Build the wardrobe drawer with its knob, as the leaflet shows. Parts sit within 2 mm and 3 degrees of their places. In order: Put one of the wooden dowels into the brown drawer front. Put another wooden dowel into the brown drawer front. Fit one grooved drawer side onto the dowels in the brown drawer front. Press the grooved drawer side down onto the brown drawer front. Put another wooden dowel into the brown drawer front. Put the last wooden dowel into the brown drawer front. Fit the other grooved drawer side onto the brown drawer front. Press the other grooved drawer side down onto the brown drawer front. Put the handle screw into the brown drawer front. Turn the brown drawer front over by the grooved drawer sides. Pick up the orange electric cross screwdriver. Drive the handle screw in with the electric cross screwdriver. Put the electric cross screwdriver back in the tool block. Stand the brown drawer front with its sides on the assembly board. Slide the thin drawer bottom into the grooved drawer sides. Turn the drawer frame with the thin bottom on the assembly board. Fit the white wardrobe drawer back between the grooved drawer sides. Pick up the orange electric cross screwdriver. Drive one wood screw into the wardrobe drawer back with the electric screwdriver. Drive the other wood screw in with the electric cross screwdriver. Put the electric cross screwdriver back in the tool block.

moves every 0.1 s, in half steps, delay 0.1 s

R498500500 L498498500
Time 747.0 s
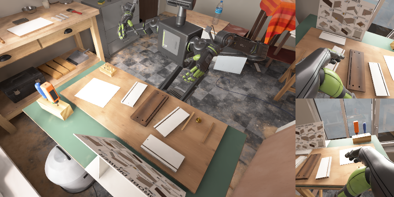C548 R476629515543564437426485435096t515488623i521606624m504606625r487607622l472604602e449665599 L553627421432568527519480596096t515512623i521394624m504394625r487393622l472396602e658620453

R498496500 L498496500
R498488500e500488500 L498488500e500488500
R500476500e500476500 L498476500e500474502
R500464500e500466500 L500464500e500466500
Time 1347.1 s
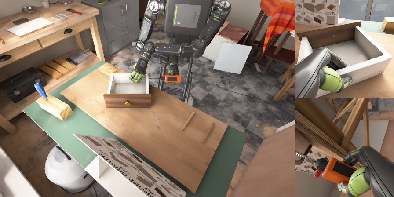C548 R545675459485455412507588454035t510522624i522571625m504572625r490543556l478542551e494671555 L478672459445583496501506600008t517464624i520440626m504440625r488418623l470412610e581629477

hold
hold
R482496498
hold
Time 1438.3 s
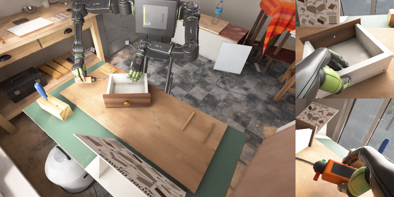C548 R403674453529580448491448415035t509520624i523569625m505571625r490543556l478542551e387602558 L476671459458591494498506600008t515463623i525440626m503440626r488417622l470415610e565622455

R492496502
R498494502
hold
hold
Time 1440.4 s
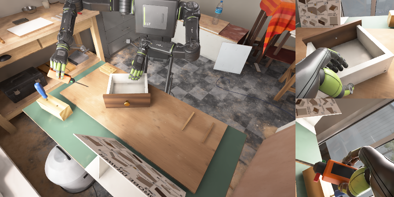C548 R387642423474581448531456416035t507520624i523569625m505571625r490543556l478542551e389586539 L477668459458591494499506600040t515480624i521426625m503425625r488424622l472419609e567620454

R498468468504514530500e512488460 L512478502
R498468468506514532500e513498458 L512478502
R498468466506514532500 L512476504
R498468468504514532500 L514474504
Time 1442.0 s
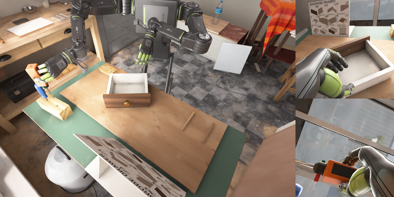C548 R380622396406528481516489402035t507520624i523569625m505571625r490543556l478542551e409584501 L490640461458591494498506600040t515481624i521426625m503425625r488425622l472423609e576605451

R502522504500500502500 L514472504
R502514504 L510482504
R504504502
L504496502
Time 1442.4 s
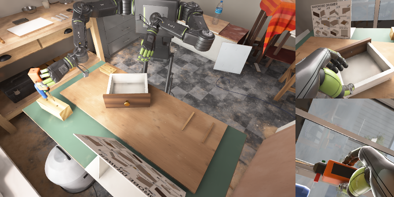C548 R380628396405526482516489402035t507520624i523569625m505571625r490543556l478542551e410588500 L492634461458591494498505600040t515481624i521426625m503425625r488425622l472423609e578602450

L504498502
hold
hold
R502500502
R504504502498500498500
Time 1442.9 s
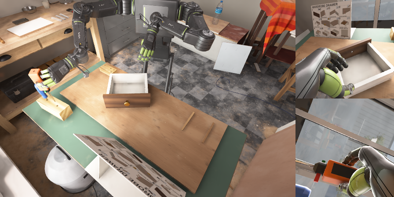C548 R380628396405526482516489402035t507520624i523569625m505571625r490543556l478542551e410588500 L493634461458591494498505600040t515481624i521426625m503425625r488425622l472423609e578602450

R506510502
R504512500498500500500
R504512500498500500500
R504510502498500498500
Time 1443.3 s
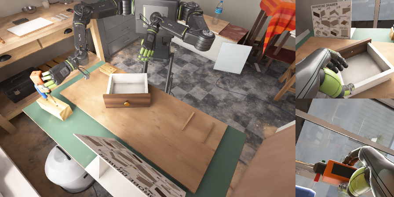C548 R380632395406527481516487402035t507520624i523569625m505571625r490543556l478542551e411591499 L493635461458591494498505600040t515481624i521426625m503425625r488425622l472423609e578602450

R504506502
R502500502
hold
R504496502
hold
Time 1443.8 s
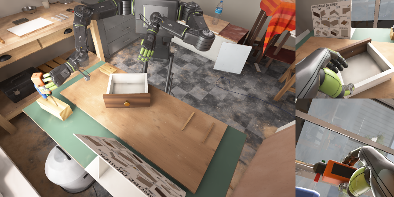C548 R380633395406528481516487402035t507520624i523569625m505571625r490543556l478542551e411592499 L493635461458591494498505600040t515481624i521426625m503425625r488425622l472423609e578602450

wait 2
R502498502
R502500500
R502504500
R504506502
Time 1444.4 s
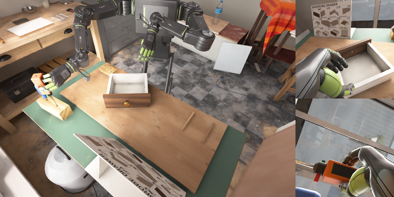C548 R380634395406528481516487402035t507520624i523569625m505571625r490543556l478542551e411592498 L493635461458591494498505600040t515481624i521426625m503425625r488425622l472423609e578602450

R504508502
R504504502
R502500502
hold
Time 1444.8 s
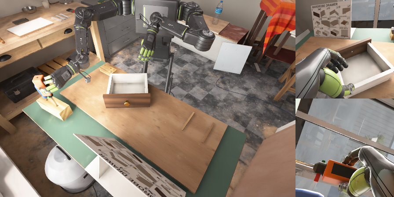C548 R380637395406528481516487402035t507520624i523569625m505571625r490543556l478542551e411594498 L493635461458591494498505600040t515481624i521426625m503425625r488425622l472423609e578602450

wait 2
R504498504
R504500504
R504504504
R504508504
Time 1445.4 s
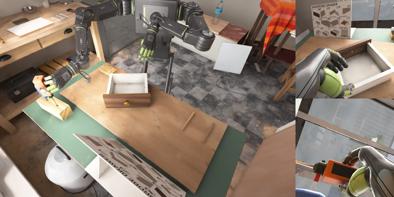C548 R380637395406528481516487402035t507520624i523569625m505571625r490543556l478542551e411594498 L493635461458591494498505600040t515481624i521426625m503425625r488425622l472423609e578602450

R506514502
R506518502
R504524502e512512488
R502526504
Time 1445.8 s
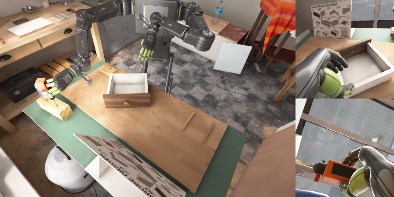C548 R381642395406528481516487402035t506520624i523569625m505571625r490543556l478542551e412596497 L493635461458591494498505600040t515481624i521426625m503425625r488425622l472423609e578602450

R504524502
R504522502
R502518504
R502520504
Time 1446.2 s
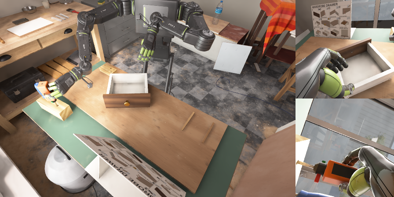C548 R381648395406528481515486402035t506520624i523569625m505571625r490543556l478542551e414599496 L493634461458591494498505600040t515481624i521426625m503425625r488425622l472423609e578602450

R500506500
R502504502
hold
hold
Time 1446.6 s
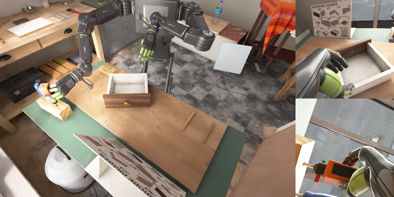C548 R381650396406528481515486402035t506520624i523569625m505571625r490543556l478542551e414601496 L493634461458591494498505600040t515481624i521426625m503425625r488425622l472423609e578602450

hold
Rt507535489i499485496m501483494
R502498502t502511499i500495499m500495499
Rt500499500i500501500m500501500
Rt499497499i499503500m499503500
Rt500496499i499506500m499506500r500500501
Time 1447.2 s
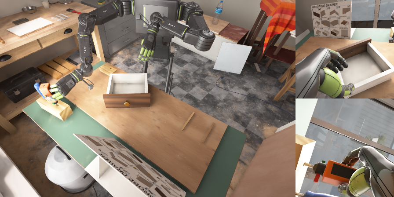C548 R381650396406528481515486402039t506517624i523570625m505572625r490543556l478542551e414601496 L493634461458591494498505600040t515481624i521426625m503425625r488425622l472423609e578602450

Rt505484499i500519500m500519500r500499502l500499501
Rt507487500i501515500m501514500r500498507l501498505
Rt507493501i501509500m501507500r500498505l500498504
Rt504501501m501499500r501497507l501498506
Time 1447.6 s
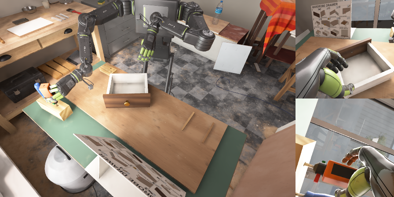C548 R381650395406528481516487402068t512504623i523586625m505588625r490541560l478540554e414601496 L493635461458591494498505600040t515481624i521426625m503425625r488425622l472423609e578602450

Rt502503500r501498507
Rt501503500r500500507l501500504
R502498502r500501506l500500502
Rr500501502l500500501
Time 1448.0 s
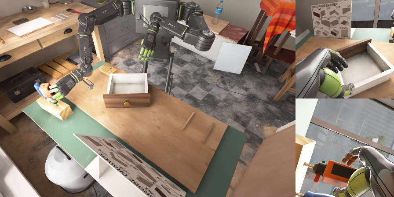C548 R381650395406528481515487402064t515507624i524586625m506586625r490539568l479539559e414601496 L493634461458591494498505600040t515481624i521426625m503425625r488425622l472423609e578602450

Rr500500499
R504496502r500500496
R512492504
R522488504
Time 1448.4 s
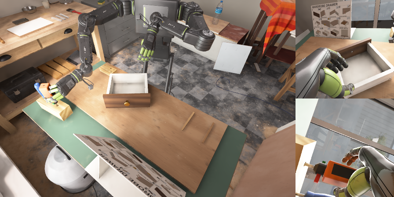C548 R381651396406528481515487402064t515507624i524586625m506586625r490540567l479539560e414601496 L493635461458591494498505600040t515481624i521426625m503425625r488425622l472423609e578602450

R532482506
R540478508
R544476511
R546472511
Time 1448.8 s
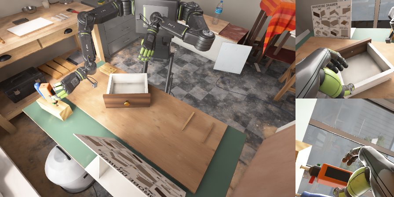C548 R388647397406528481516487402064t515507624i524586625m506586625r490540566l479539559e414599496 L493634461458591494498505600040t515481624i521426625m503425625r488425622l472423609e578602450

R548462511e506474496 Le504500500
R552450511e506468494
R556440511e506466496
R556434511e508468494
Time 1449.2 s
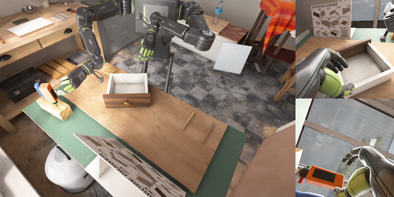C548 R399638399406528481516487402064t515507624i524586625m506586625r490540566l479539559e413593496 L493635461458591495498505600040t515481624i521426625m503425625r488425622l472423609e578601450

R554432511e508462498
R548438511498500500500
R536456508
R524470504
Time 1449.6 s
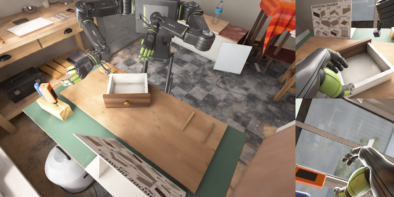C548 R409625401406527480516486402064t515507624i524586625m506586625r490540566l479539559e414585496 L493634461458591494498505600040t515481624i521426625m503425625r488425622l472423609e578602450

R512484502
hold
hold
hold
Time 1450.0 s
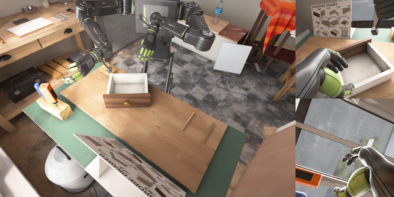C548 R411623401406528481516486402064t515507624i524586625m506586625r490540566l479539559e415584496 L493635461458591494498505600040t515481624i521426625m503425625r488425622l472423609e578602450

hold
hold
hold
hold
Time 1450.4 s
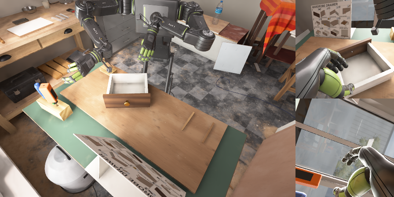C548 R411623401406527481516486402064t515507624i524586625m506586625r490540566l479539559e415584496 L493634461458591494498505600040t515481624i521426625m503425625r488425622l472423609e578602450

hold
hold
hold
hold
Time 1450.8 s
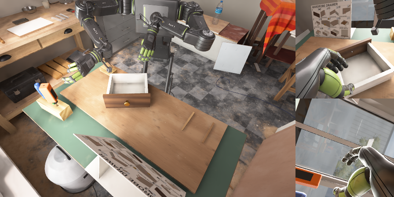C548 R411623401406527481516486402064t515507624i524586625m506586625r490540566l479539559e415584496 L493634461458591494498505600040t515481624i521426625m503425625r488425622l472423609e578602450

done
